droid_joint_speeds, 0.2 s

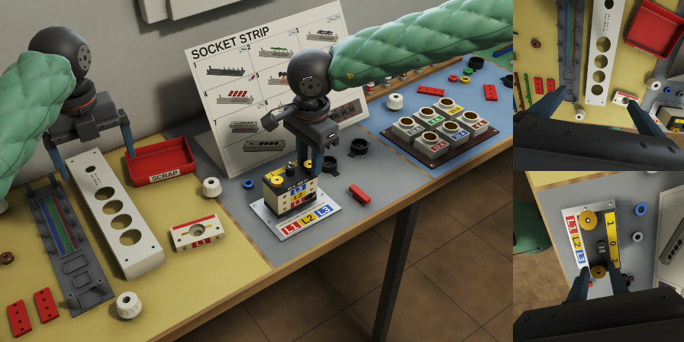R joints 133 25 -129 101 -54 69 137, 763 -76 103, 0 0 -100, 99 14 0, 33. L joints 118 43 -104 82 109 -97 38, 869 306 200, 0 0 -100, 0 -100 0, 110. Torso joints 456. Camera 147 323 747, 68 -31 -67, -46 -89 -5

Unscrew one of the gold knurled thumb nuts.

[0.06, -0.04, -0.10, 0.00, 0.08, -0.06, 0.61, 0.85, 0.00, -0.01, 0.00, 0.00, 0.00, 0.00, 0.00, 0.00, 0.000]
